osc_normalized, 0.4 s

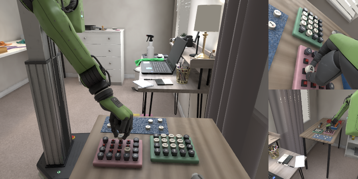R 330 -594 48, -7 -13 -99, 89 -45 0, 6, tips 15 32 124, 15 61 125, 7 44 63, -10 42 56. Base. Camera 336 -1141 434, 7 93 -37, 100 -7 1

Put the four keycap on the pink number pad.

[0.003, -0.001, -0.027, 0.000, 0.000, 0.000, 1.00, 0.000, 0.000, 0.000, 0.000, 0.000, 0.000, 0.000, 0.000, 0.000, 0.000, 0.000, 0.000, 0.000, 0.000, 0.000]
